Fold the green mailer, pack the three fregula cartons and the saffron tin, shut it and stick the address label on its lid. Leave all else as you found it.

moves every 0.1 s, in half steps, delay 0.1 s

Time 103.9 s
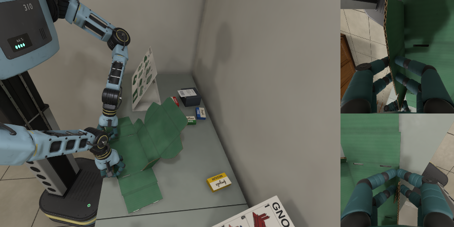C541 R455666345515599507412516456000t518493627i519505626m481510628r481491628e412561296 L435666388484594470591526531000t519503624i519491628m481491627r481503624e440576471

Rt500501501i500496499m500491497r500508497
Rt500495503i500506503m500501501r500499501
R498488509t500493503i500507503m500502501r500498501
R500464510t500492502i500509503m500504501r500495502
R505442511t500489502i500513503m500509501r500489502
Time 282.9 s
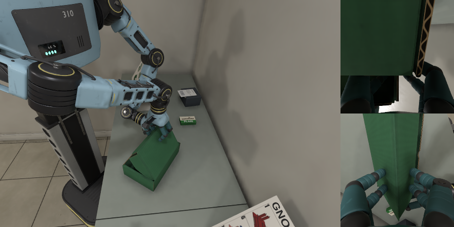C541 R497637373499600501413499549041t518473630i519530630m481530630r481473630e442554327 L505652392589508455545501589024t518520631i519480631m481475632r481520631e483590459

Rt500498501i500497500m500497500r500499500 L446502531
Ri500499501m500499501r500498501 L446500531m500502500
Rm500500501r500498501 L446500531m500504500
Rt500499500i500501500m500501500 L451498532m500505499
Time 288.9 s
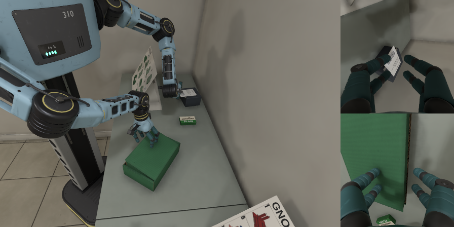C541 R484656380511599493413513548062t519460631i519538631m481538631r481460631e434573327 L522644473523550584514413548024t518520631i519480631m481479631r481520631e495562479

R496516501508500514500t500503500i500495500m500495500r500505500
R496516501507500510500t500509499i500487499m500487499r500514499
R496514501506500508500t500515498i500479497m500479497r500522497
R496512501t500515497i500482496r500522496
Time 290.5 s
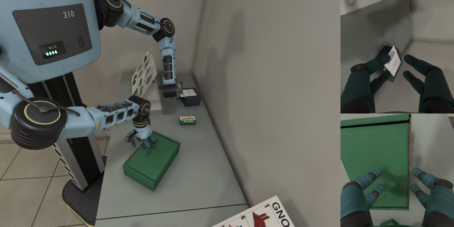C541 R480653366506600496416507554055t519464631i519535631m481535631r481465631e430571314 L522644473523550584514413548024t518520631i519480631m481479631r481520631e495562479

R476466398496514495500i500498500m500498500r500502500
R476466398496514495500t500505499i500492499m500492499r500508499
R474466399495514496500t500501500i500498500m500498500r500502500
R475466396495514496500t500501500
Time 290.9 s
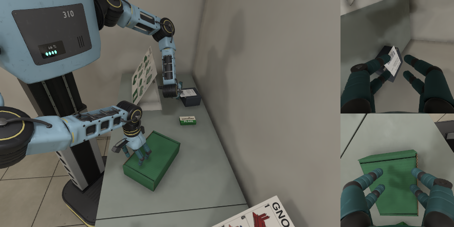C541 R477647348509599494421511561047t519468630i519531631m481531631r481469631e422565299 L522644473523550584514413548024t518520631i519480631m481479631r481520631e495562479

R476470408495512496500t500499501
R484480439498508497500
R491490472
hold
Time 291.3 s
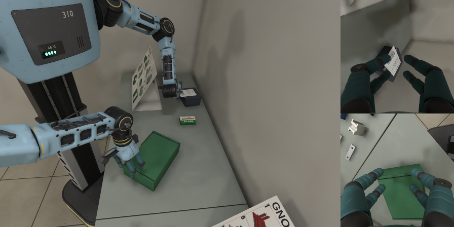C541 R474643336511599492425514565050t519467631i519533631m481533631r481467631e416562292 L522644473523550584514413548024t518520631i519480631m481479631r481520631e495562479

hold
hold
L499522506514500495500
L500546510528498491500
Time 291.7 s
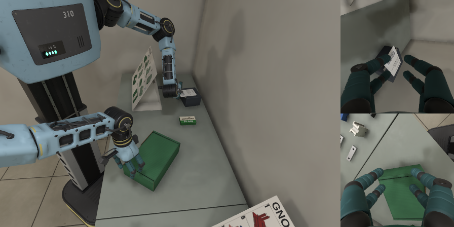C541 R474643336510599491425514565050t519467631i519533631m481533631r481467631e416562292 L522645473523548584513412546024t518520631i519480631m481479631r481520631e495563478

L502562516542498489500
L502564516543498488500
L502566516543498488500
L501562514542498489500
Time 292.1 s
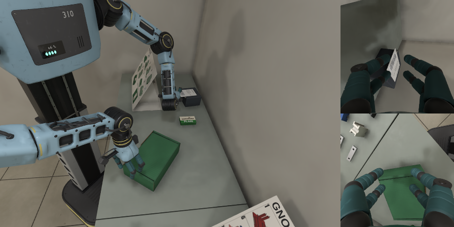C541 R474643336510599491425514565050t519467631i519533631m481533631r481467631e416562292 L523656476524524594506403523024t518520631i519480631m481479631r481520631e493578462

L497540510528500491500
hold
L497504500503502498500
hold
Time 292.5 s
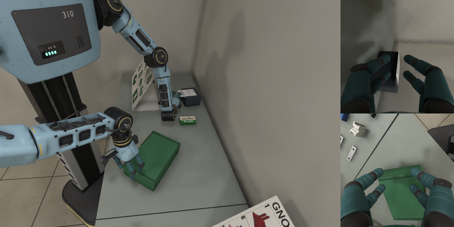C541 R474643336510599491425514565050t519467631i519533631m481533631r481467631e416562292 L523661478524510596503401510024t518520631i519480631m481479631r481520631e488587452

hold
hold
L500498513i500501500r500499500
L504500525
L506500535t500499500m500501500
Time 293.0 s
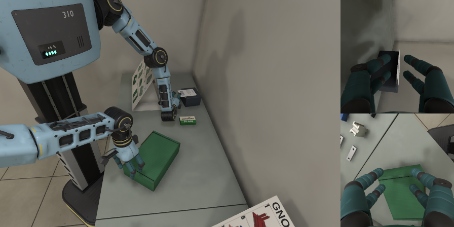C541 R474643336510599491425514565050t519467631i519533631m481533631r481467631e416562292 L523661479524510596503401510024t518520631i519480631m481479631r481520631e488587453

L506502538i500501500r500499500
L506500538t500496499i500506498m500506498r500494498
L505502534t500499500i500501500m500501500r500499500
L504500522r500501500
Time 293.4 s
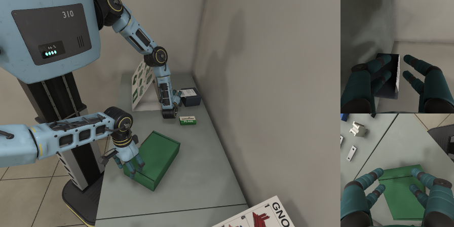C541 R474643336510599491425514565050t519467631i519533631m481533631r481467631e416562292 L525662485524510596503401510019t518518631i519483631m481482630r481517630e488587455

L501498512t500502501i500498501
hold
Lt500495500i500505500m500504500r500496500
hold
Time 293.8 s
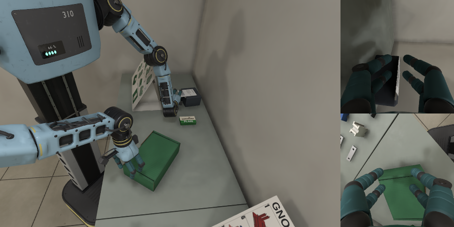C541 R474643336510599491425514565050t519467631i519533631m481533631r481467631e416562292 L525662488524510596503401510021t518519631i519482631m481481631r481519631e488587456

Lt500494500
Lt500495500i500505500m500504500r500496500
Lt500495500i500505500m500504500r500496500
Lt500495500i500505500m500504500r500496500
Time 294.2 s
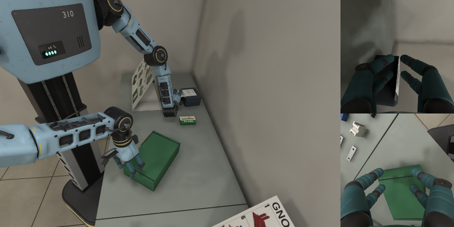C541 R474643336510599491425514565050t519467631i519533631m481533631r481467631e416562292 L525662488524511596503401510008t518512631i519488631m481486631r481514631e488587456

Lt500495500i500505500m500504500r500496500
Lt500495500i500505500m500504500r500496500
Li500505500m500504500r500496500
Lm500504500r500496500
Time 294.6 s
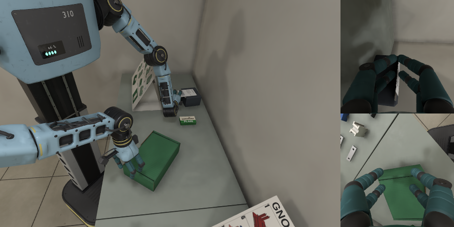C541 R474643336510599491425514565050t519467631i519533631m481533631r481467631e416562292 L525662488524511596503401510000t518507631i519493631m481490631r481510631e488587456

Lm500504500r500496500
Li500502499m500502500r500499500
Lt500495498i500507497m500503499r500495498
Lm500503498
L497498500t500495498i500508497m500504498
L489494496t500495498r500495498e507494500
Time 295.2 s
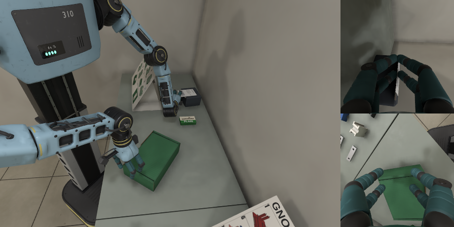C541 R474643336510599491425514565050t519467631i519533631m481533631r481467631e416562292 L525662488524510596502401510000t518506632i519494632m481493631r481508631e488586456

L478490491i500507497
L470486487
L467478480t500496498
L482450453501506502500i500506497
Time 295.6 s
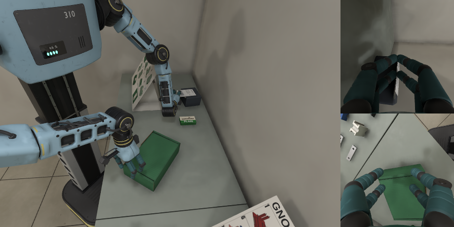C541 R474643336510599491425514565050t519467631i519533631m481533631r481467631e416562291 L522660486525511596503401511000t518506632i519494632m481493631r481506631e490584458

L508426424501514502500
L541430402504532505500
R498500497500506500500 L570446393508548507500
R487496482500528500500 L586464388509562508500t500497498
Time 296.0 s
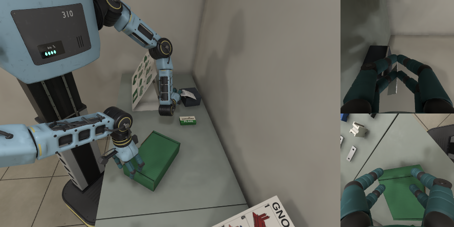C541 R474643336510599491426514565050t519467631i519533631m481533631r481467631e416562292 L528649471540511591507401509000t518506631i519494632m481493631r481506631e495578459

R471492464500554500500 L589472386507570510500i500505497e526478458
R461490452500570500500 L576478378507576510500
R458490447500578500500 L556480368508580511500
R458492447500580500500 L518484361508582511500
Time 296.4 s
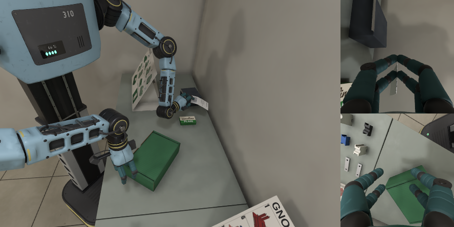C541 R469641328506599488454513588050t519467631i519533631m481533631r481467631e410562288 L543645449573511567516401500000t518506631i519493631m481493631r481506631e499574453

R460492450500576500500 L486486358507582512500t500497499e508492497
R471494464498552501500e476496485 L462490356507582512500e496504515
R484496482498526501500 L450488357506580511500t500498499e489512526
L446488358506576511500i500504498e491510514
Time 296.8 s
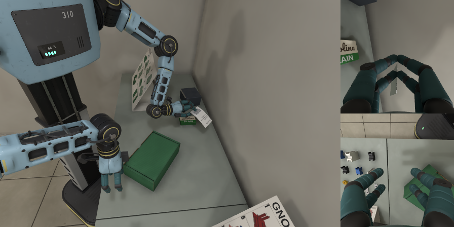C541 R463640322502599487487514598050t519467631i519533631m481533631r481467631e405562285 L539644423595517526521403487000t518506631i519493631m481493631r481506631e499574454

L444486359506568508500e492510503
R498500501500500500500 L440484357504554505500e497512472
R498500501 L435482356502540503500
L430480357501524502500
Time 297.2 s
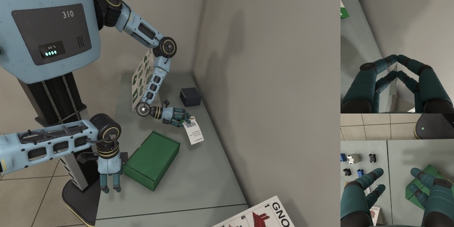C541 R463640322501599486488514598050t519467631i519533631m481533631r481467631e405562285 L530641398598521494519404478000t518506631i519493631m481493631r481506631e498576450

L427478360501514502500
L427476362500508500500
L427476362500506500500e468524394
R498498501 L428476364500506500500e460520390
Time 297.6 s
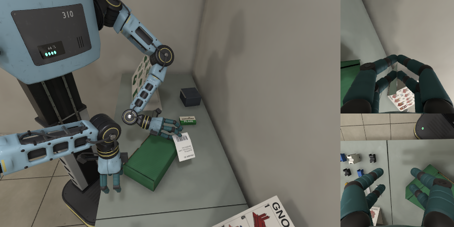C541 R463640322502599486488514598050t519467631i519533631m481533631r481467631e405562285 L517638373597522488518405476000t518506631i519493631m481493631r481506631e494581434

L430476363500506500500e450514390
L427478362e440512393
L431478372500506503500t500498499e434508399
L450484413e454502432
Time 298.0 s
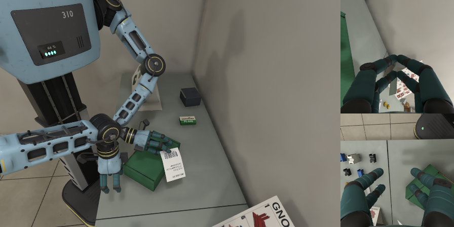C541 R463640321502599486488514598050t519467631i519533631m481533631r481467631e405562285 L505634349597522486518405475000t518506631i519493631m481493631r481506631e484584414

L475490456
L492496489500502500500
hold
L501500504
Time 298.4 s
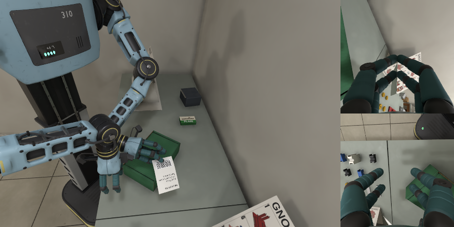C541 R463640321502599486488514598050t519467631i519533631m481533631r481467631e405562285 L502633343596522485518405475000t518506631i519493631m481493631r481506631e481583410

Li500503498
Lt500498499
hold
R499498506 L499500506
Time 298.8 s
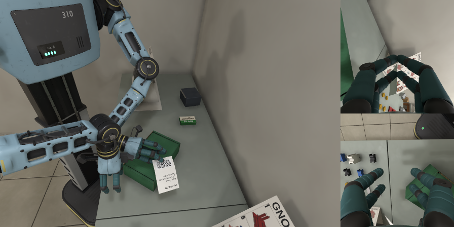C541 R463640321502599486488514598050t519467631i519533631m481533631r481467631e405562285 L502633343596522485518405475000t518506631i519493630m481493631r481506631e481583410

R499498506
hold
L500498503
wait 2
B500498503
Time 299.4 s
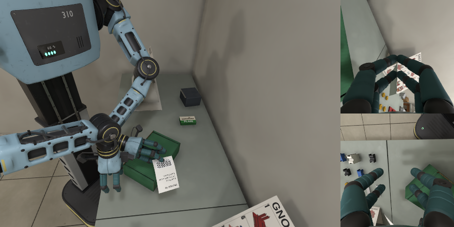C541 R463640322502599486488514598050t519467631i519533631m481533631r481467631e405562285 L502633343596522485518405475000t518506630i519493630m481493631r481506631e481583410

B498494511
B497488522
B496481534
B494474545
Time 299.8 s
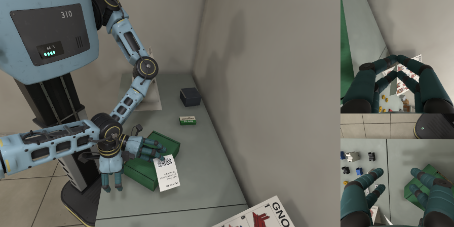C541 R465640323502599486483514598050t519467631i519533631m481533631r481467631e409562282 L502633346597522489519405476000t518506630i519493630m481493631r481506631e477583412

B493468554
B493464562
B493461568
L500500500 B492459573
